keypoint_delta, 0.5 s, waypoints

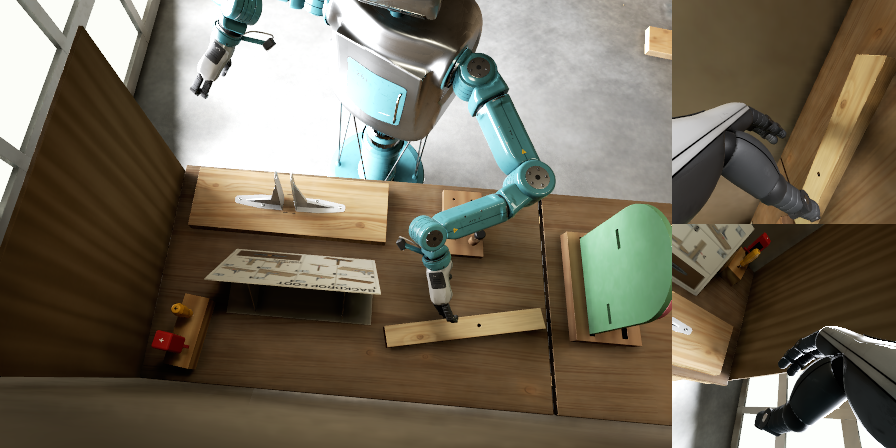R -301 921 700, -28 94 19, -58 0 -82, 60, tips 15 9 125, 21 84 126, 4 84 125. L 296 1116 200, 51 86 -4, 4 2 100, 89, tips 15 4 125, 21 -98 126, 4 -101 125. Base. Camera 1294, 1 94 33, 100 -1 0

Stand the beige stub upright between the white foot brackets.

R500500500502500503497500496t500500500i500499500m500500500 L504563420481501509510505532t500491500i500506500m500505500 B500500500
